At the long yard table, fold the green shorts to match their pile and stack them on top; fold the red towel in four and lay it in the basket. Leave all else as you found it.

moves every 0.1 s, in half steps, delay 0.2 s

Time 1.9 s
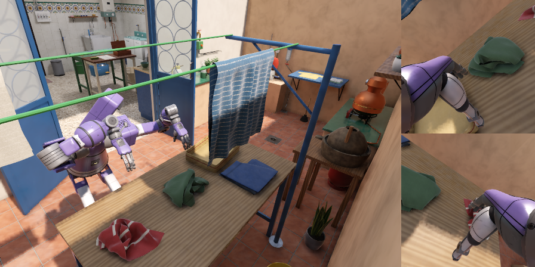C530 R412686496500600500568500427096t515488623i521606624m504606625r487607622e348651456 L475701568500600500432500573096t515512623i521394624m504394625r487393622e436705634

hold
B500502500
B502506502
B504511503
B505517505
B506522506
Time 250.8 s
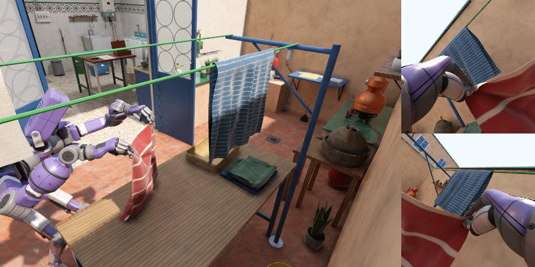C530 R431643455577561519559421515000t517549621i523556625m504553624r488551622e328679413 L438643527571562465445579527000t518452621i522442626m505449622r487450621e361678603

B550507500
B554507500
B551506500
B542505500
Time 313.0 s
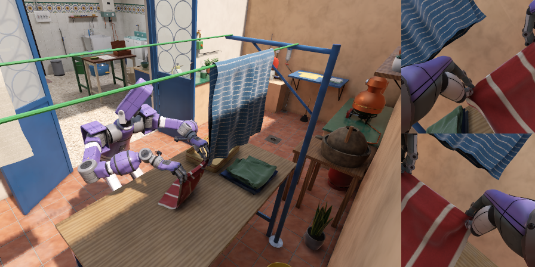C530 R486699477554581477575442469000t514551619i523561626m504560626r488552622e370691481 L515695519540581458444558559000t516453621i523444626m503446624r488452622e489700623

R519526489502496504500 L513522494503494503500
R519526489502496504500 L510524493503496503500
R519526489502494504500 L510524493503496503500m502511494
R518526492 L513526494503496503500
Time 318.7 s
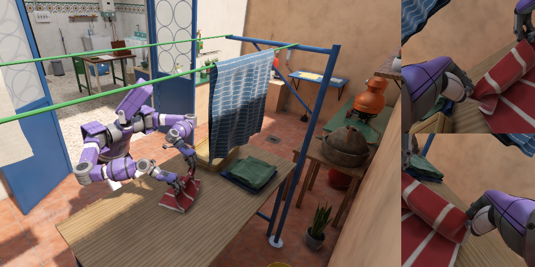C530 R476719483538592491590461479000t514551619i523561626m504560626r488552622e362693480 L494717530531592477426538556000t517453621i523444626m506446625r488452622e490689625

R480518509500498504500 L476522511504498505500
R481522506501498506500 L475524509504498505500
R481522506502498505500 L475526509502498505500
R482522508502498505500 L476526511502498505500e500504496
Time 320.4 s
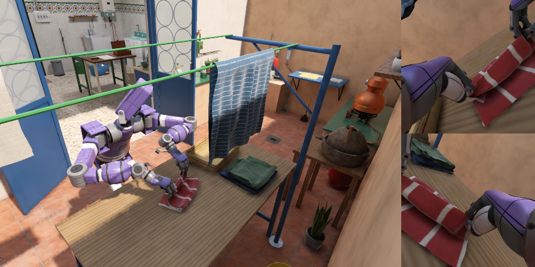C530 R467730487530595494593469481000t514551619i523561626m504560626r488552622e355695479 L482729534525595482423530555000t517453621i523444626m506446625r488452622e490694623

R514472496499502494500 L515470495498500496500
R515470495 L516468493496500495500
R516470493498500496500 L519466494496500495500
R518470492499500494500 L521468493498500495500
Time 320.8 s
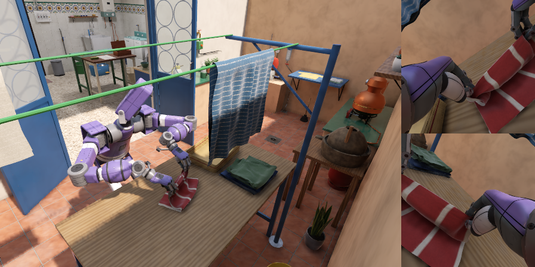C530 R469725486533594493592466481000t514551619i523561626m504560626r488552622e356694479 L485724533527594481423534555000t517453621i523444626m506446625r488452622e490692623

R518472492499502492500 L523470492498500495500
R521474493499502494500 L525470491495502494500
R523476492498500495500 L526472490495502494500
R525480491498500495500 L528476489496500495500e500486504
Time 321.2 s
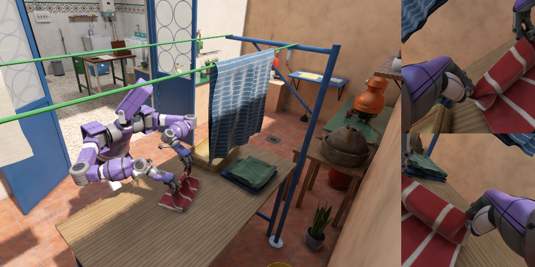C530 R473719484537592492590462480000t514551619i523561626m504560626r488552622e359693479 L490717532531593478425538554000t517453621i523444626m506446625r488452622e490690623

R528482489499502492500 L530478489496500495500
R529484487499502492500 L532480488496500495500
R530488489499502494500 L534484487496502495500
R530490489499500494500 L534484487498502495500
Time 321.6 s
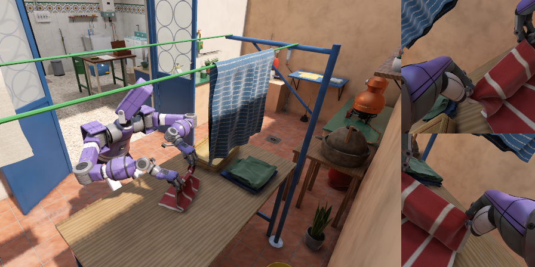C530 R479715482542590491588457480000t514551619i523561626m504560626r488552622e363692480 L496712529534591475427542553000t517453621i523444626m506446625r488452622e490687625

R530492489498500495500e522494505 L534486489498500495500
R528492489498502495500 L534488487496500495500
R530492489499502494500 L535490486496502495500
R532494488499502494500 L537492485496502495500
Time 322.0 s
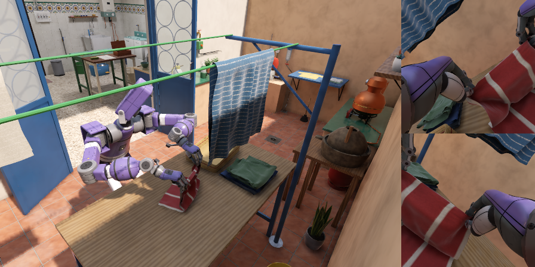C530 R486712479545589489586454480000t514551619i523561626m504560626r488552622e368692481 L504708526537589473429546553000t517453621i523444626m506446625r488452622e490687625

R532496488498500495500 L535492486496500495500e500496500
R532496488498500495500 L535494486496500495500
R532500488 L535498486496500495500
R534502487499500494500 L537502485496500495500
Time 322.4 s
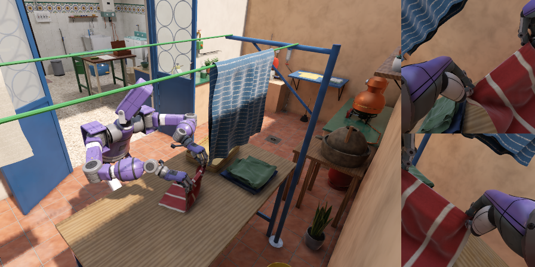C530 R493711477549587488584450480000t514551619i523561626m504560626r488552622e373692483 L511706523540587470431550552000t517453621i523444626m506446625r488452622e490687625

R532508488499500494500 L536506488498500495500
R530514489498500495500 L534512489498500495500
R530518489498500495500 L534516487496500495500
R528520489 L530520489
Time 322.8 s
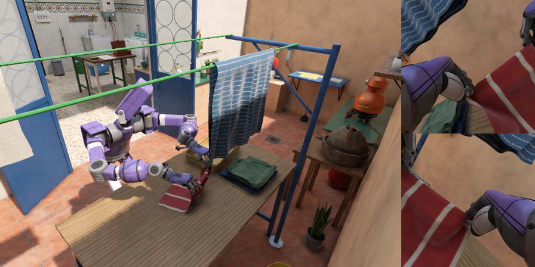C530 R500712474552585488582447480000t514551619i523561626m504560626r488552622e379693485 L519707520543585468433553551000t517453621i523444626m506446625r488452622e490689624

R516512493 L519512494
R505502498499502498500 L505504498499500498500
hold
hold
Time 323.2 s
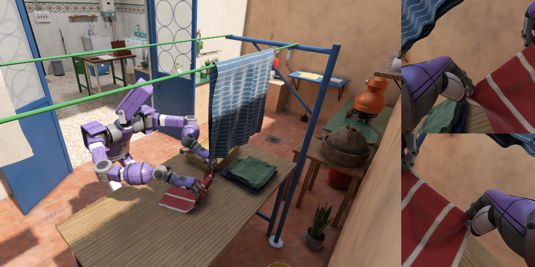C530 R504715472553584487581445481000t514551619i523561626m504560626r488552622e384695488 L525710518544584467433555550000t517453621i523444626m506446625r488452622e490691622

hold
R511512495499500498500 L512510497497500499500
R520522491500500496500 L523522492497500497500
R521530493 L523532492e499512494
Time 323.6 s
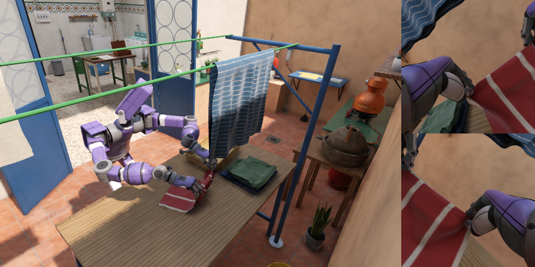C530 R505715472554583487581445480000t514551619i523561626m504560626r488552622e384695488 L525710518545583467434556550000t517453621i523444626m506446625r488452622e490691622

R511528495499500498500 L514530496499500498500e500506500
R495522502 L493526503
R480516509 L476524511
R472512511 L467520515
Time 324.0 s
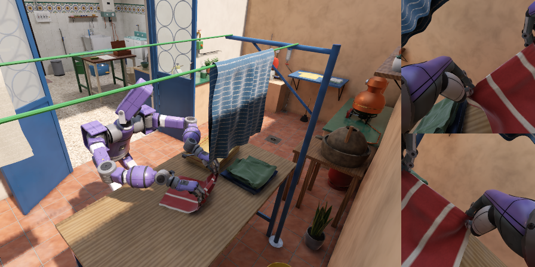C530 R507722471555582486580443481000t514551619i523561626m504560626r488552622e387699489 L528717517546582466435557549000t517453621i523444626m506446625r488452622e490694622

R470510511e467510484 L465516514
R470510511 L465514514
R470510511 L465514516
R470508511 L465512516
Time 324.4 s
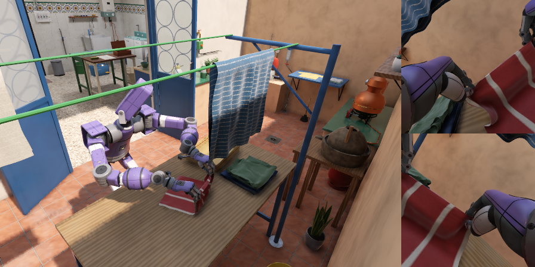C530 R502724473556582486580443481000t514551619i523561626m504560626r488552622e382702487 L521721520546582465435557549000t517453621i523444626m506446625r488452622e490696624

R468510512 L465514514
R468510512 L465516514
R471514513 L466516513
R470514511501498502500 L466518513501500502500e500500504
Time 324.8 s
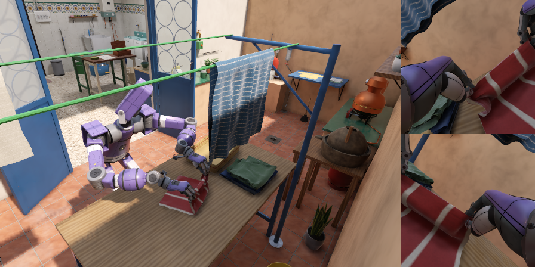C530 R495726476556582486580443481000t514551619i523561626m504560626r488552622e375705485 L514724523546582465435557549000t517453621i523444626m506446625r488452622e490698627

R470514511502500504500 L468518512503500503500
R470514511502500505500 L466516513504500505500
R470516511501500506500 L466518513505500506500
R468516512501500506500 L468516512504500505500
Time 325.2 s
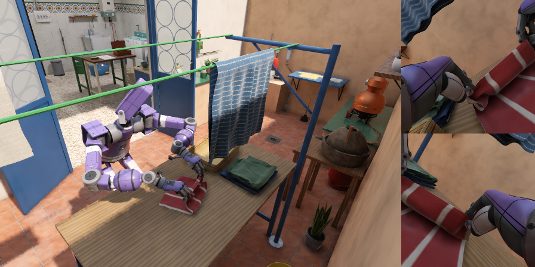C530 R488729479554583487581445480000t514551619i523561626m504560626r488552622e368708483 L506728526544583467434555550000t517453621i523444626m506446625r488452622e489700628

R468514512503500507500 L466516513504500505500
R470512511503500507500 L466514513504500505500
R473514512501498506500 L466514513504500505500
R470514511501500506500e478494495 L466514513504500505500
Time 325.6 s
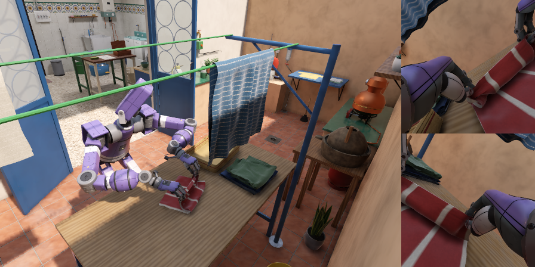C530 R482732481550586488583448480000t514551619i523561626m504560626r488552622e364709482 L499731529542585469432552552000t517453621i523444626m506446625r488452622e489701628

R470512511502500505500 L466514513505500506500
R472508511502500505500 L470512511
R478510510501500506500 L475510509502500505500e500498496
R485508507 L481508506
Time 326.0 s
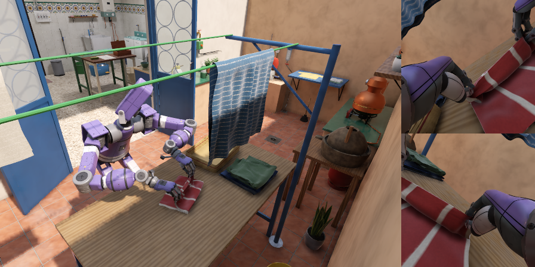C530 R475734484547588489585452479000t514551619i523561626m504560626r488552622e359708481 L492734531538588472430548553000t517453621i523444626m506446625r488452622e489702627

R491504504501498502500 L489504505
L495504502503500501500
R498500501501500502500
hold
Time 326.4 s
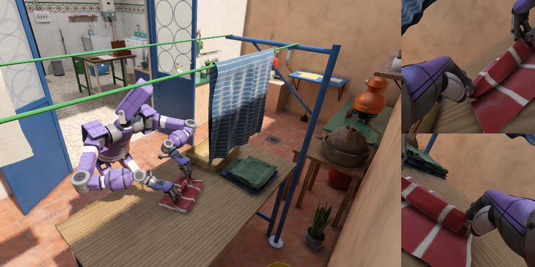C530 R472736485545589489586454480000t514551619i523561626m504560626r488552622e356708481 L488735533536589472429546554000t517453621i523444626m506446625r488452622e489702627

hold
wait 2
R500500500501500502500t506524485 Lt504470482i496526487
R498500501502500504500t504516492i497479492m500489495r500502500 L500500500501500502500t502478488i496520490m499508496r500498500
R498500501502500504500t502498501i498490497m500495498r500505500 L500500500502500504500t499497498i498507496m499501499r500492500
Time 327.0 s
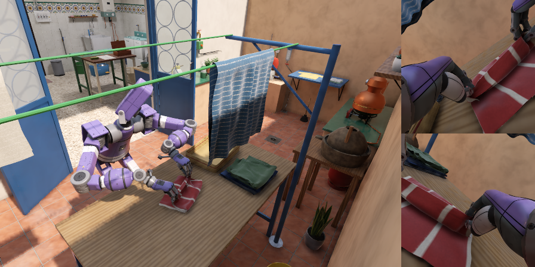C530 R472736485544589489587455479000t514551619i523561626m504560626r488552622e356708480 L488735533536589473429545554000t517453621i523444626m506446625r488452622e489702626

R498502501502500504500t501485505i499498499m500499499r500508500 L498500501502500505500t498509503i498500499m499498501r500492500
R498502501500500504500t502480505i499501499m501502499r500509500 L498500501503500503500t497517503i495494499m500492500r500492500
R498500501500500504500t502483504i499500499m501500499r500504500 L500500500503500503500t498514503i496498499m500495500
R498500501502500504500t501486502i500506500m501505500r500506500 L500500500502500504500t499513501i498493500m500492500r500492500
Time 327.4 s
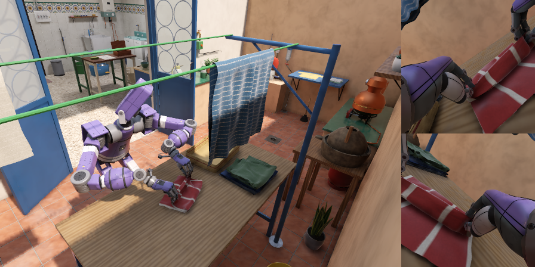C530 R472736485541591490588458479005t515539623i521559625m504559625r488559622e357707480 L488736533534591475428542555002t516460623i522443625m504443625r488444622e489702626

R498500501502500505500t500496500i500502500m500502500r500502500 L500500500502502504500t500503500i499497500m500498500r500495500
Rt499496500i500506500m500506500r500506500 L500502500504502505500t500505500i500494500m500494500r500492500
R500500500502500504500t499501499i500502500m500503500r500502500 Lt500501500i501497500m500498500r500497500
R498502501500500504500t500496500i500506500m500506500r500506500 L497500499502500504500t500505500i501494500m500494500r500494500
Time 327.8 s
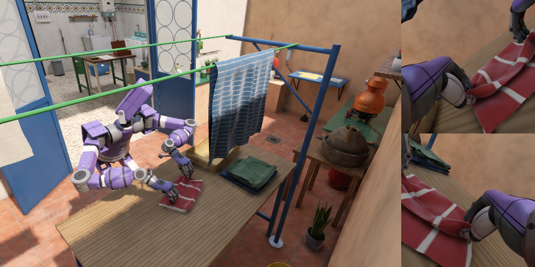C530 R471736486538592491590461478020t515528625i521563625m504563625r488564622e357705480 L488736533531592476427539556019t515470624i520437625m504437625r488437622e489701627

R498500501500500504500 L498500501502500504500
Li500497500
R500500500501500502500 L500500500
hold
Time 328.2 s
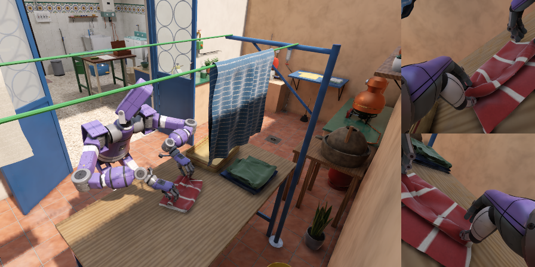C530 R471736486535593491591464478029t515525624i521569625m504569625r488569622e358705480 L488736533529593478426537557028t515475624i521431625m504431625r488431622e489701626

hold
R500496500 L500496500501500502500
R500488500501500502500 L497488499502500504500
R500476500502500505500 L499476498504500505500
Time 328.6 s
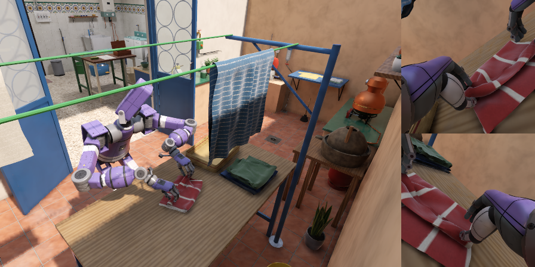C530 R471736486535593492591464478030t515524625i521569625m504569625r488570622e358704480 L487736533529593478426536557029t515475624i521431625m504431625r488431622e489701626

R504466498501500508500t500498500i500502500m500502500r500502500 L501468497506500508500t500503500i500498500m500498500r500498500
R514462496504498514500 L511464491510498513500
R523462492505498520500t500498500m500502500 L521462484514498516500i500497500m500498500r500497500e502464479
R532468488505498520500t500497500i500502500m500502500r500502500 L530468475514498516500t500502500i500497500m500498500r500497500e501466478
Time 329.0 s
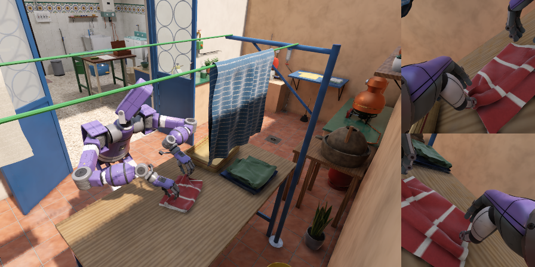C530 R472730485529596494593471478032t515523625i521571625m504571625r488571622e362699480 L488730532523596482424529558033t515477624i521430625m504429625r488429622e490697624

R537474485505498520500i500502500m500502500 L535476471511498515500t500503500i500497500m500497500r500497500
R543484483505500520500t500497500i500503500m500503500r500503500 L538486467512498517500t500503500i500497500m500497500r500497500
R545492484505500520500 L539492465512498517500t500503500m500497500
R546500486505502520500t500496500i500504500m500504500r500504500 L539500465512498517500t501504500i500497500m500496500r500497500
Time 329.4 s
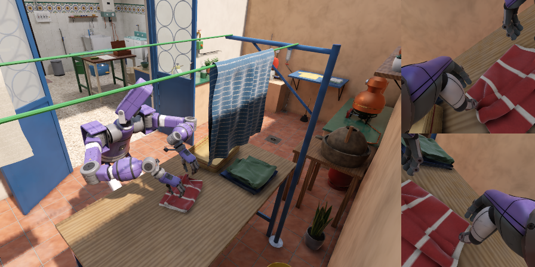C530 R478725483516599497596484479037t515521624i521573625m504573625r488573622e371694482 L494725528513599491421516559038t514479624i521427625m504427625r487426622e489692620

R542508485504502518500t500498500i500502500m500502500r500502500 L536510468509496516500m500497500
R536514488503504516500t500496500i500504500m500504500r500504500 L533516472508496514500t500504500i500496500m500497500r500496500
R530516489501504513500t500498500i500502500m500502500r500502500 L526518475507496510500
R521514493500504509500t500497500i500503500m500503500r500503500 L519514483505498506500t500502500m500498500
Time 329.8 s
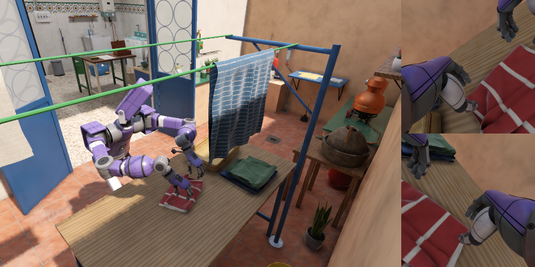C530 R487726480500600501597501477044t515517624i521577625m504577625r487577622e390689491 L502726520499600501418499558046t515484624i521423625m504422625r487423622e488691609

R512510497500502504500 L511510491503498503500
Ri500501500 L505504496
R502502499
L500500500
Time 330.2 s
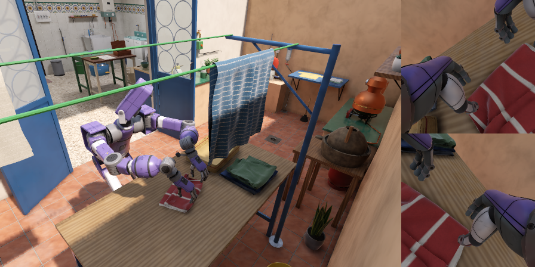C530 R490728479495600502597505476049t515515624i521579625m504579625r487580622e396689495 L504728518495600503418494556050t515485624i521421625m504421625r487421622e486691605

hold
hold
R499504498 L500504500
R501508497501500502500 L503508501
R505514498 L505516502e502500504
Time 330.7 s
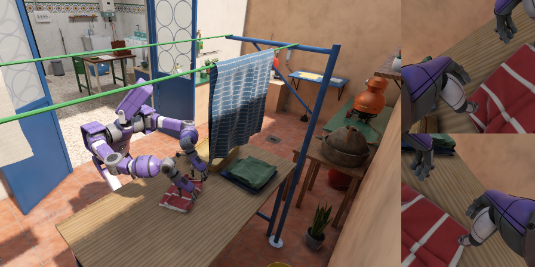C530 R490728479495600502597505475050t515515624i521579625m504579625r487580622e396689495 L505728518495600503418494556050t515485624i521421625m504421625r487421622e486691605

R509520500499498503500 L508522503501498502500
R506528499499498503500 L507526501
R505532498 L506532499501498502500
R505532498501500502500e506508508 L504534500
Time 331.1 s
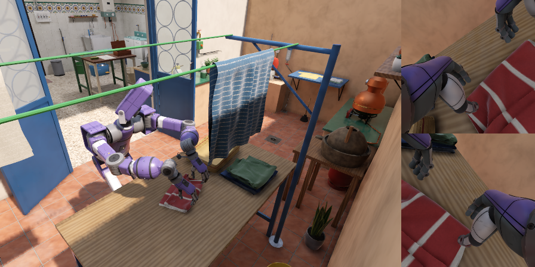C530 R491733479494600501597507476050t515515624i521579625m504579625r487580622e398691497 L506733518495600504417493555050t515485624i521421625m504421625r487421622e487693605

R504534498 L503534501
R502528499 L503530503
R500528500 L503526501501500502500
R499518498 L500518500
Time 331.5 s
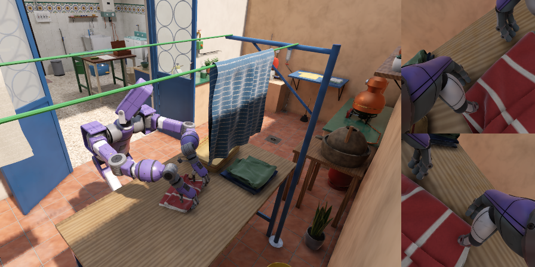C530 R492740478492600502597508476050t515515624i521579625m504579625r487580622e400693498 L507740518494600504417493555050t515485624i521421625m504421625r487421622e486696606

R499512498 L499510498
R500504500501500502500 L500504500
L500502500
hold
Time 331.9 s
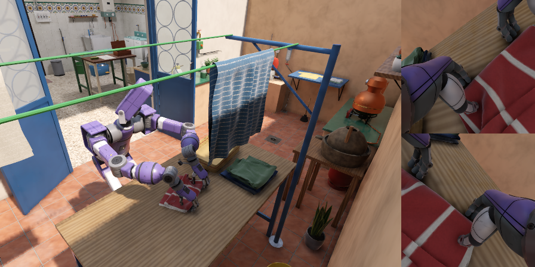C530 R492742478493600502597508476050t515515624i521579625m504579625r487580622e399695498 L507742518493600504417492555050t515485624i521421625m504421625r487421622e486698606

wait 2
R500502500 L500502500
R500506500 L500506500
R500508500 L500508500
R500508500 L500506500
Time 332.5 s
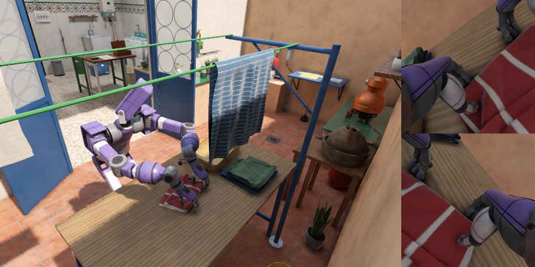C530 R492743478492600502597508476050t515515624i521579625m504579625r487580622e400695499 L507743518493600504417492555050t515485624i521421625m504421625r487421622e486698606

R500508500 L498508501
R498510501t500502500i500498500m500497500r500497500 Lt500498500i500502500m500502500r500502500
Rt500504500m500499500r500494500 L498508501t500496500m500501500
R496510500t501512499i500494500m500497500 L497508503t501488499i500506500m500503500r500505500
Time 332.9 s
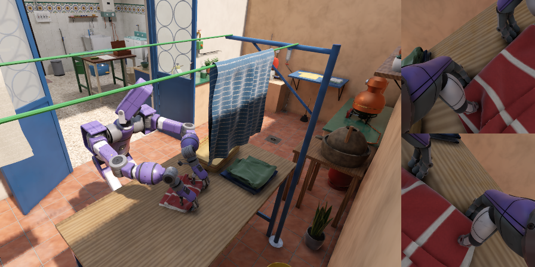C530 R492743478493600502597508476049t515515624i521579625m504579625r487580622e400695499 L507743518494600504417493555050t515485624i521421625m504421625r487421622e486698606

R494508501499500503500t502524495i500486498m500494499r500496500 L495508504t502476495i499514498m500506499
R492508501t502527493i500482497m500492498r500497500 L495508504t502473493i499517497m500508498r500505500
R492508501t503530489i500479495m500488497r500495500 L495508502t503467487i499523494m500513497r500505500
R493506499t501516494i500488497r500493500 L495506502t502475489i500518495m500513498r500507500
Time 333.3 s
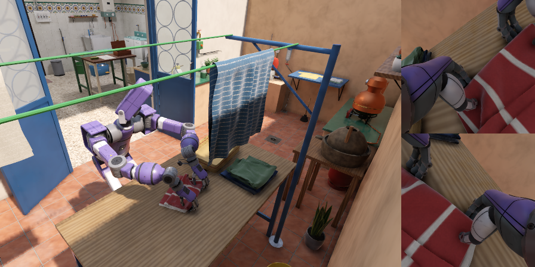C530 R492744478493600502597507476034t516526623i521575625m504576625r487574622e399696498 L506743519494600503417493555034t516474623i521426625m504424625r487425622e486698606

R494504501t500507498i500493499m500493500r500493500 L495504504t501487495i500512497r500507500
R494504501i499492499m500496501r500494499 L495504504t501493498m500505500r500507500
R494506501i499491498m500496500r500495499 L495506504t500495499i500511498m500504500r500506500
Rt501509497i499489497m500495499r500495500 L495508504t500496499r500506500
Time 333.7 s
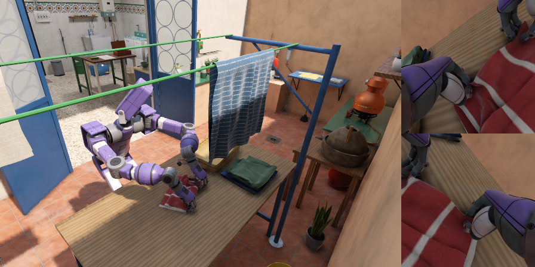C530 R491744479492600501597508476002t517546618i521562623m504565622r487567622e398696497 L505744519494600504417493555000t517451617i521439623m504437622r487432622e486699607

R493508499i500489497m500495499r500496500 Lt500496499m500504499
R493510499t501513495i500486496m500494499r500497500 L495510504t500492497i499513496m500505499r500504500
R493510499t502519491i500482494m501492498r500497500 L494510505t500488495i499515495m500506498
R493510499t502521489i499480493m501491497 Lt501484492i499518493m501508497
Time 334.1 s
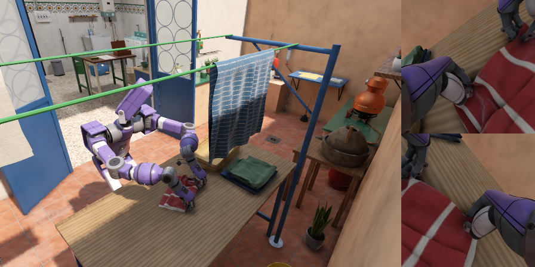C530 R490744479493600501597507477001t517546619i520561624m504562623r487561622e397696496 L505744520494600503417493555000t518452618i521439624m504438623r487439622e487699607

R491510500t503523487i499478491m501490496r500497500 L495508504t502480489i499521491m501510496r500502500
Rt502524486i499477491m500489496r500497500 L495508504t502479488i499522491
R491510500t503525486 L495508504
Rt502525485i497476490r500498500 L495508504t502479488i499523491m500510496r500501500
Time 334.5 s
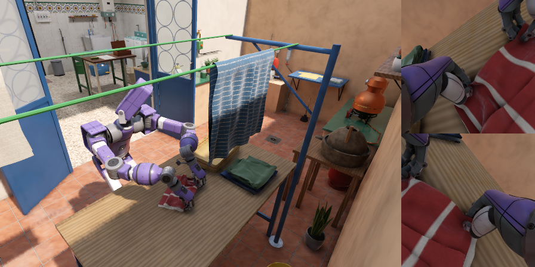C530 R489744479493600501597507476000t517546620i521562625m505560624r487559622e395696495 L504744520494600503417493555000t518451618i521439625m504440624r487442622e487699608

Rt501527485m500488495r500497500 Lt502478488
Lt502478487i499524490m500511496r500501500
R497510497i498475490 Lr500501500
Rt503527484i499474489 Lt504477487i502525490r500501500
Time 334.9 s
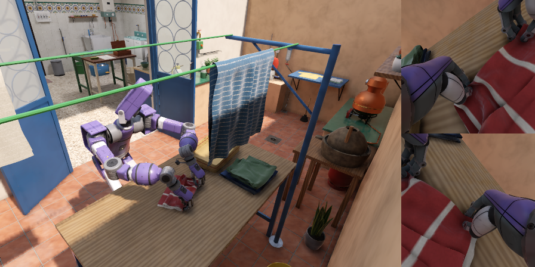C530 R488744480493600501597507477000t518546620i522561625m504559625r487557622e394696494 L503744520494600503417493555000t516451619i518438625m504440624r487443622e487699608

Rm502488495r500498499 Lm501511495r500501500
Rt504528484 Lr500501500
Lt505476486i504525490r500501500
Rm500488494 Lr500501500
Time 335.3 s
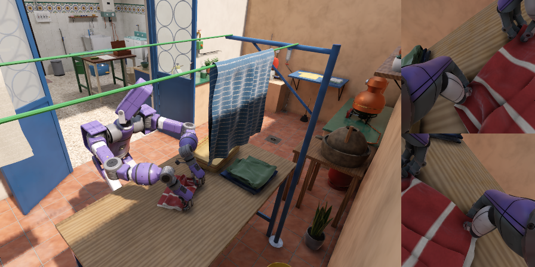C530 R488744480493600502597507477000t517546620i519561626m504559625r487555622e394696494 L503744520494600503417493555000t515451619i515439625m503442625r487445622e487699608

Ri500473488m500487494r500498500 Lm501511495
Rt504528483 Li497526489r500501500
Lt499475485i495525489
Rt503529483
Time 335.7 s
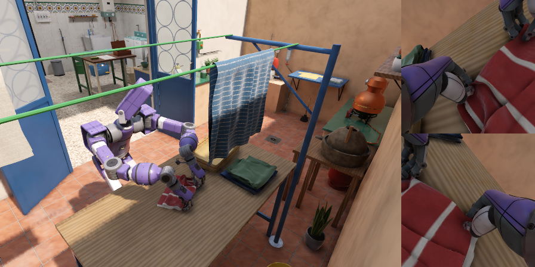C530 R488744480493600501597507477000t517546621i520561626m503559625r487555622e394696494 L503743521494600504417493555000t521452619i525439626m504441625r487446622e487699609

Li498526489r500501500
hold
R497508499 L501508502t501474485m501511495
R497502499500498500500 L497502499500498500500
